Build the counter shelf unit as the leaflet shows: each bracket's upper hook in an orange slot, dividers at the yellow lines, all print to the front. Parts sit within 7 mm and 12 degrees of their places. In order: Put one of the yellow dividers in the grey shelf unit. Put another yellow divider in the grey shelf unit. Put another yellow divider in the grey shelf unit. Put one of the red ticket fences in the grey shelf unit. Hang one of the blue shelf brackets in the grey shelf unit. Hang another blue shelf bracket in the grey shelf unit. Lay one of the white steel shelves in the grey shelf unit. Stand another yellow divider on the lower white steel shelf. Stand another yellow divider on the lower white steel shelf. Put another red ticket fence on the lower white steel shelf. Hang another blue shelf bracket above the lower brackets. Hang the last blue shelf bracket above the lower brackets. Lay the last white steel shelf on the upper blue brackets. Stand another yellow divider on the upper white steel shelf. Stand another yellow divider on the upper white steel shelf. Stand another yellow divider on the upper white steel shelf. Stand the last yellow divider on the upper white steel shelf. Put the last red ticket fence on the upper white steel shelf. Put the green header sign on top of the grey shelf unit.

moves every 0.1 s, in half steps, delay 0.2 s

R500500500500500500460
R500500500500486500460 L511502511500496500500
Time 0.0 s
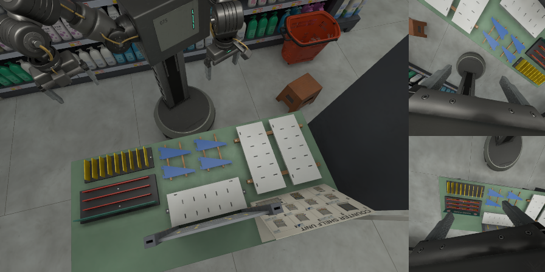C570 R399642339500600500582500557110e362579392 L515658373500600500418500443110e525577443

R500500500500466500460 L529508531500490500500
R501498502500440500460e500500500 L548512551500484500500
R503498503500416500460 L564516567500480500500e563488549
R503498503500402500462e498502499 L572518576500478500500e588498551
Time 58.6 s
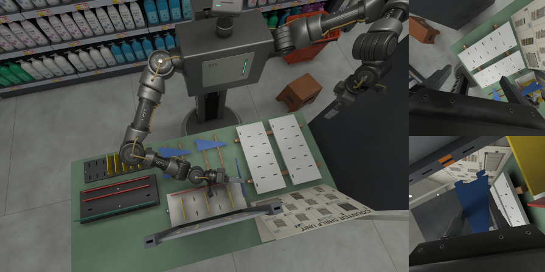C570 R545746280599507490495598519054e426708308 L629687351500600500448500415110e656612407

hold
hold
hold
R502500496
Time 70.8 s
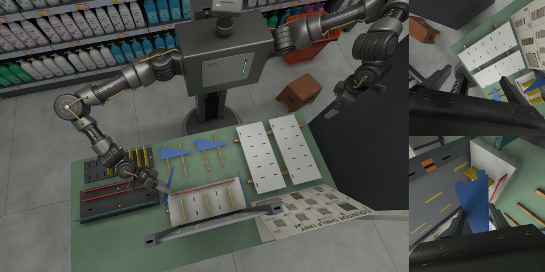C570 R457745273581549467469583546054e373676342 L629687351500600500448500415110e657612407

R497502474485478471500
R497502474483480472500
R499500474483480472500
R499500472483480472500
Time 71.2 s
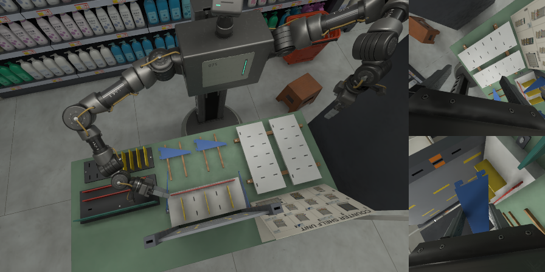C570 R457746267593528477481593532054e379683335 L629687351500600500448500415110e657612407

R502502462485480475500
R505502455488484479500
R509502457
R508500465
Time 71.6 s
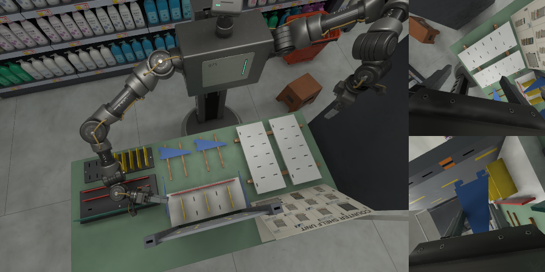C570 R457746260599509489494598520054e390700328 L629687351500600500448500415110e657612407

R506496479
hold
hold
hold
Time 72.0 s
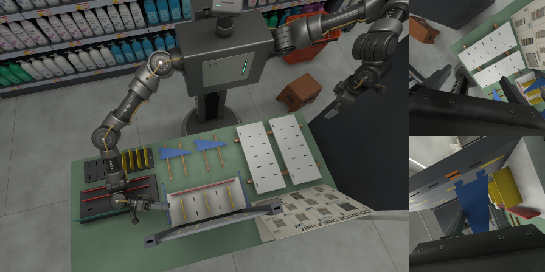C570 R458746255599507489495598519054e395704325 L629687351500600500448500415110e657612407

R503498494500500498500
R507496487
R507496487
R503496490
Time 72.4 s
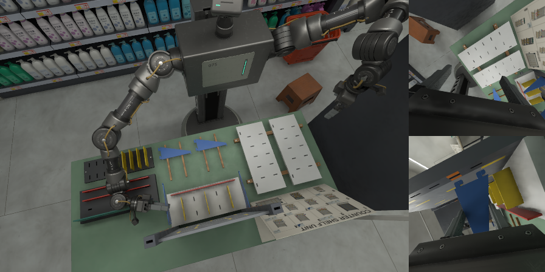C570 R459746254599506489496598519054e396705324 L629687351500600500448500415110e656612407

R501498492
R501498494
hold
R502498498
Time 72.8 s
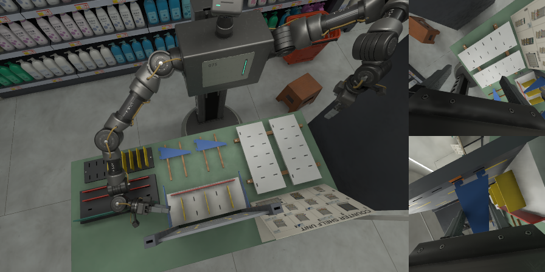C570 R459746252599506489496598519054e398706323 L629687351500600500448500415110e656612407

R502500498
R502500498
R502500496
R502498496
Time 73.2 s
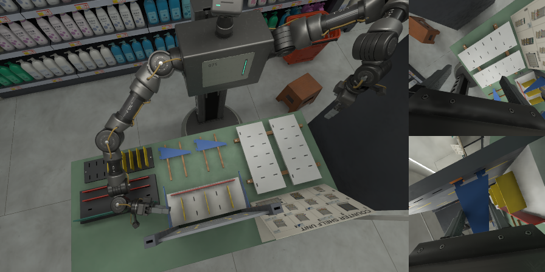C570 R459746251599506489496598519054e398706323 L629687351500600500448500415110e656612407

hold
R500498498
hold
hold
R500500496
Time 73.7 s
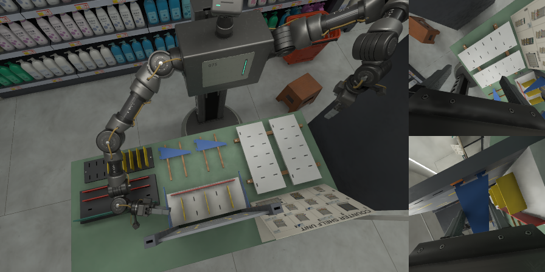C570 R460746250599506489496598519054e399706323 L629687351500600500448500415110e656612407

R499500492
R501500490
R501500492
R502504496
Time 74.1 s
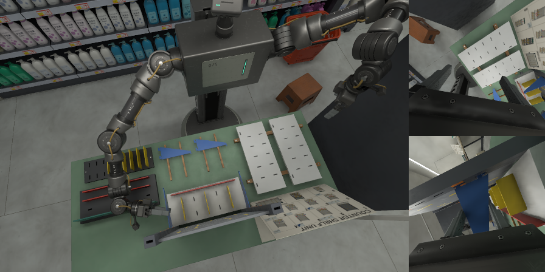C570 R460746249599506489496598519054e401707322 L629687351500600500448500415110e657612407

R500508498498500498500
R500514500
R500516502498500498500
R500510500
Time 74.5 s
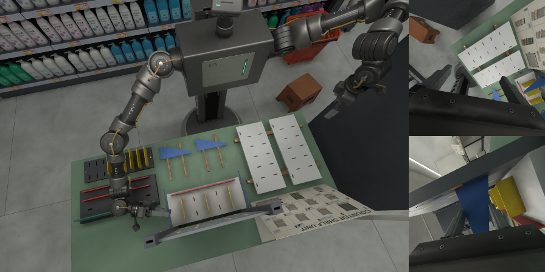C570 R460748248599506489496598518054e403710321 L629687351500600500448500415110e657612407

R500504500
hold
hold
R500502500500500502516
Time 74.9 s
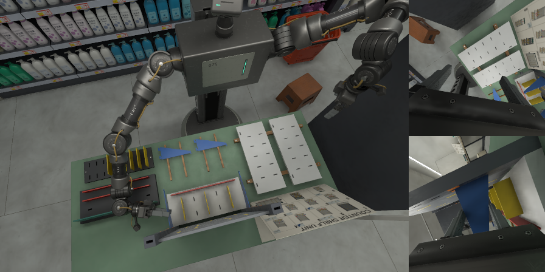C570 R460749248599505489497598517054e404711321 L629687351500600500448500415110e657612407

hold
R500500500502500500500
hold
R496498500
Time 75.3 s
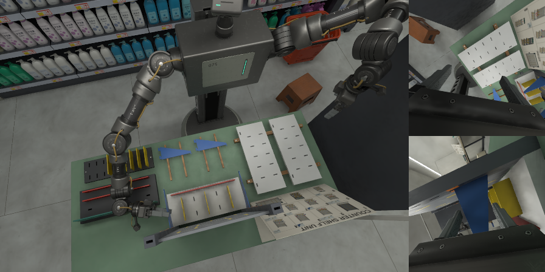C570 R460749248599505489497598517070e404711321 L629687351500600500448500415110e657612407

R476492503e498502502
R456482505498498502500
R452462505496496502500
R460440502494492503500
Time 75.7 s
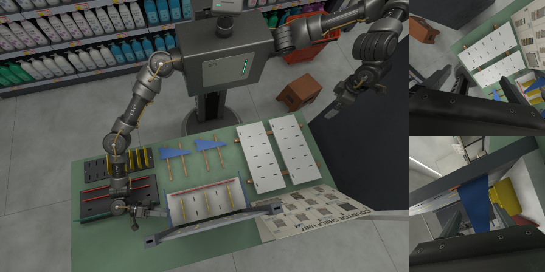C570 R455748249599506489496598517070e403711322 L629687351500600500448500415110e657612407

R482418504490488505500
R505402508487484507500
R532402521485482510500
R554416532485480510500
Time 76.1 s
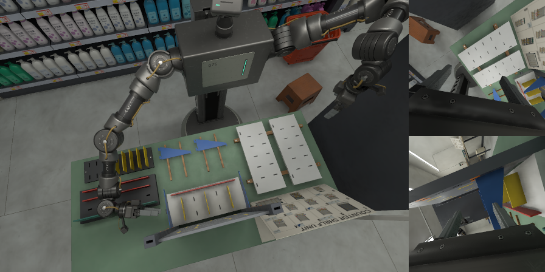C570 R451732250600509497492599510070e397699321 L629687351500600500448500415110e657612407

R571444547489484507500
R584468555493486507533
R589490561496490504500
R589504561496492504500e498450498
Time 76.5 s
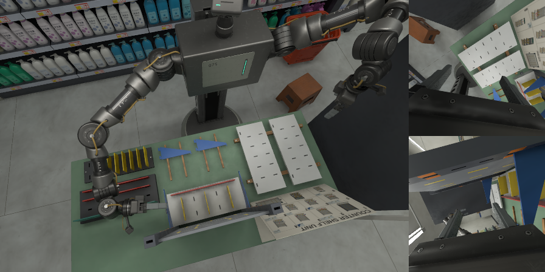C570 R465719259599515507485599500070e393679319 L629687351500600500448500415110e657612407

R589516563498494504500e492478505
R589524565498494504500e496496500
R589530565498494504500e508510495
R587532561498494504500e511520491
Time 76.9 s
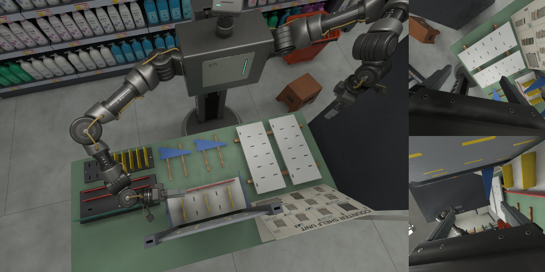C570 R483721272598517512483598498103e392673319 L629687351500600500448500415110e656612407

R585536561e519524486
R585540561500496502500e528526479
R585542563500496502500e533524474
R581542562e543526471
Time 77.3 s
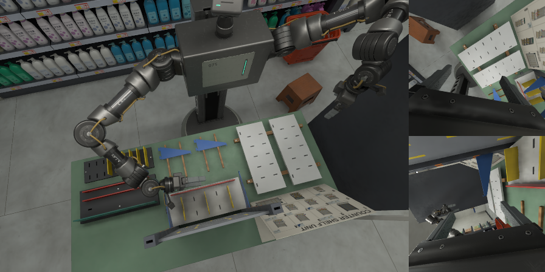C570 R502729285597519515481598497103e396677316 L629687351500600500448500415110e657612407

R581546562500498504500e545528471
R579546560500498504500e549534473
R579550562500496504500e555538472
R575552562500496504500e560540474
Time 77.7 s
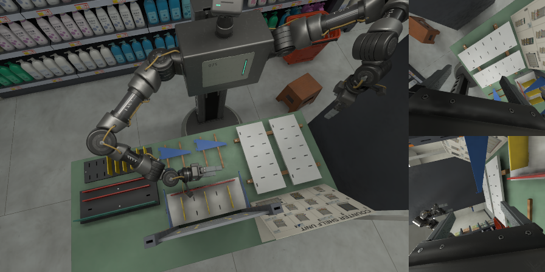C570 R519738297596521517479598497103e405683310 L629687351500600500448500415110e656612407

R571556561500496504500e562544477
R571560561498496504500e566550481
R569564559497496506500e569550485
R568566557497496506500e571552488
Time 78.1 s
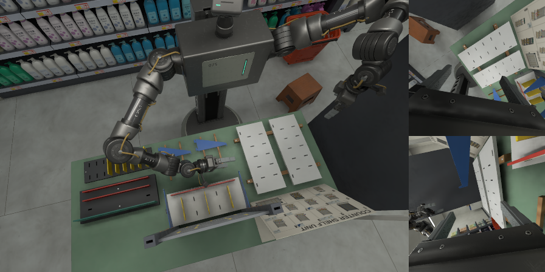C570 R534750310595524520476597496103e419693305 L629687351500600500448500415110e657612407

R568564549499498506500e574550492
R567560539499498506500
R555542526
R540526516
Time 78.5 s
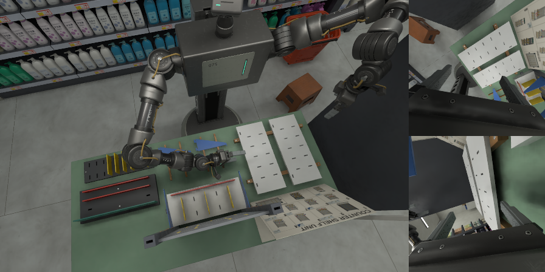C570 R548763320593528522472596494103e434703303 L629687351500600500448500415110e657612407

R521512506
hold
hold
hold
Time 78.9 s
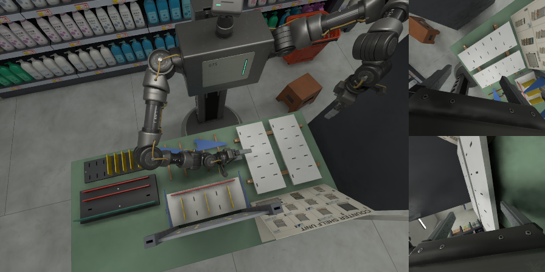C570 R554767323593529522472596494103e439707304 L629687351500600500448500415110e657612407

hold
R517508504498498500500
R535516506
R547514511
R547508511
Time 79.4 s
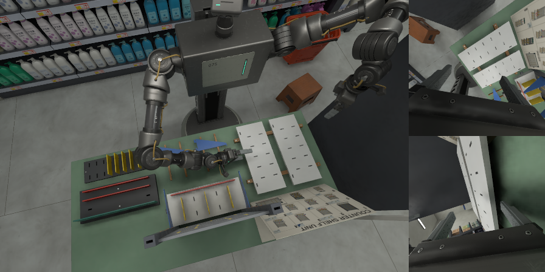C570 R557768323593529523472596493103e443709304 L629687351500600500448500415110e657612407

R545502511
R535500508
R521498506e522498498
hold
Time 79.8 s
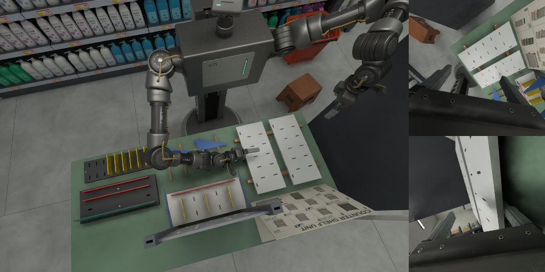C570 R567769325593529523472596493103e451712304 L629687351500600500448500415110e657612407

hold
R500498500500500500460
R500498500500500500460
R500498500500500500460
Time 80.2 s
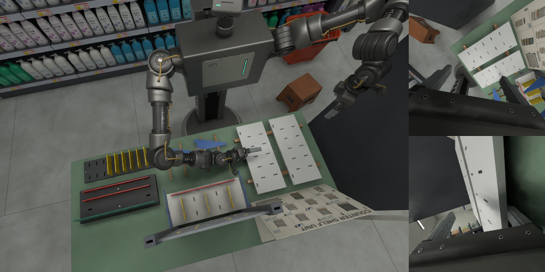C570 R567769326593529523472596493098e452711304 L629687351500600500448500415110e657612407

R500500500500500500460
R500500500500500500460
R500498502498500500460
R500498502498500500460
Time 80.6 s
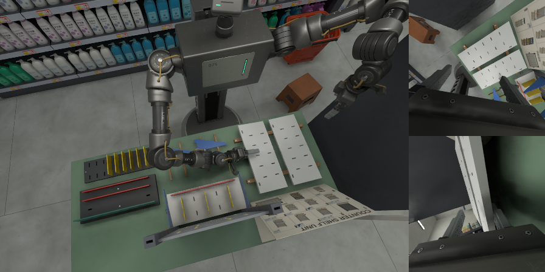C570 R567770325593529523472596493044e452711304 L629687351500600500448500415110e657612407

R500498500500500500471
R500500500
hold
hold
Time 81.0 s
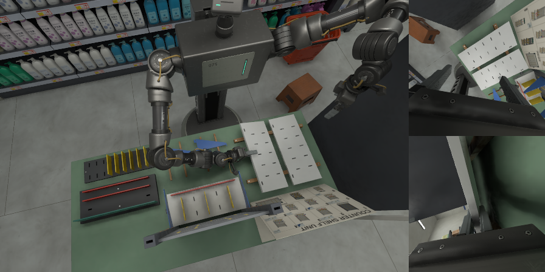C570 R568769326593528523473596493013e452712304 L629687351500600500448500415110e657612407

hold
R500496500 L500496500
R500482500498500504500e502474496 L500482500e500484500
R500464500e502458496 L500464500e500466500
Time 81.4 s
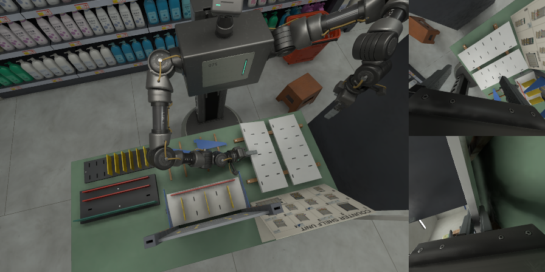C570 R568769326593528523473596493013e452712304 L629687351500600500448500415110e656612407

R500448500e500452498 L498452502e500454500
R498444502e496456500 L498450502e500454500
R498450500499500494500e498460502 L498456502e500456500
R500468500e500472504 L500474500e502468498
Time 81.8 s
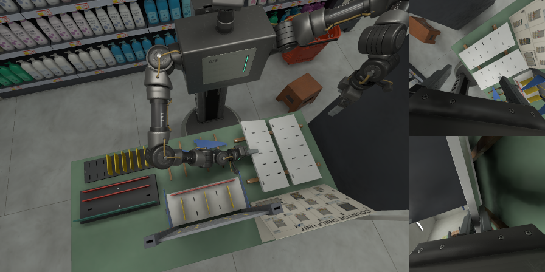C570 R567761326592531522470595493013e452702303 L629678351500600500448500415110e656604407

Re500492504 L500490500
hold
hold
hold
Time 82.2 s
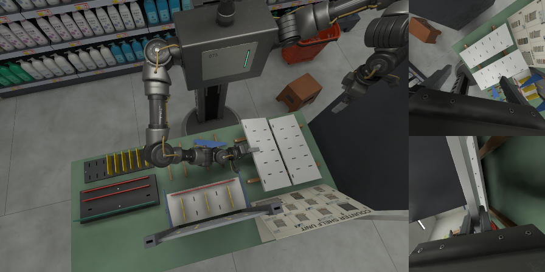C570 R568757326593530522471595492013e452698304 L629675351500600500448500415110e657600407

hold
R492476515497508494500
R483456530495518492500
R474438541493526491500
